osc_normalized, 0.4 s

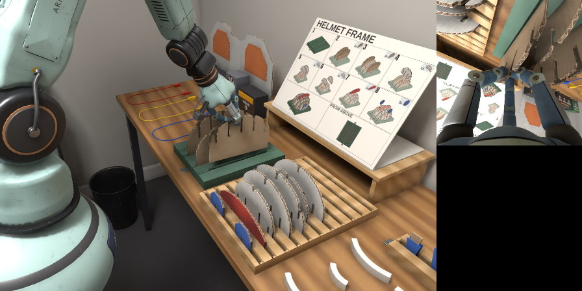R 466 140 137, 49 -1 -87, 0 100 -1, 0, tips 0 -12 146, 5 4 146, -5 4 145. Base. Camera 34 -594 587, 39 75 -53, 88 -47 -1

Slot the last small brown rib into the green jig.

[0.019, 0.002, -0.093, 0.000, 0.106, 0.016, 0.59, 0.000, 0.000, 0.000, 0.000, 0.000, 0.000, 0.000, 0.000, 0.000, 0.000, 0.000, 0.000]
